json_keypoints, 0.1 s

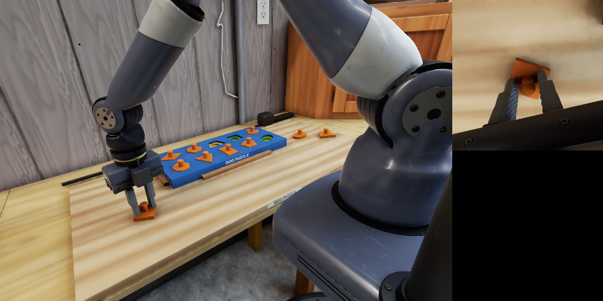R 401 337 41, 0 0 -100, 19 -98 0, 28. Base. Camera -75 392 372, 78 -47 -42, -54 -84 -6
{"arm": {"points": [401.0, 337.4, 160.9, 396.3, 360.8, 40.9, 405.2, 314.0, 40.9]}, "base": [0.0, 0.0, 0.000]}

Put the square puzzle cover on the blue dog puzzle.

{"arm": {"points": [401.4, 337.1, 160.3, 397.8, 353.3, 40.3, 404.0, 320.4, 40.3]}, "base": [0.2, -0.1, 0.000]}
